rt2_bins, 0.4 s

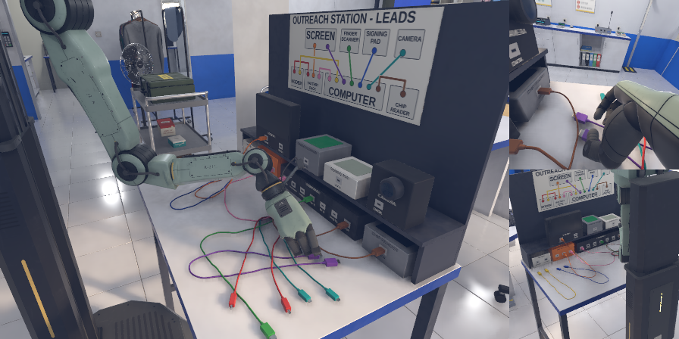R 567 -380 38, 44 -12 -89, -24 -97 1, 10, tips 22 36 128, 23 77 130, 8 53 90, -13 48 80. Camera 172 -937 566, 35 84 -42, 92 -39 -1

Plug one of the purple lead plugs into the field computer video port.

0 111 139 125 128 127 117 232 128 128 128 128 128 128 128 128 128 128 128 128
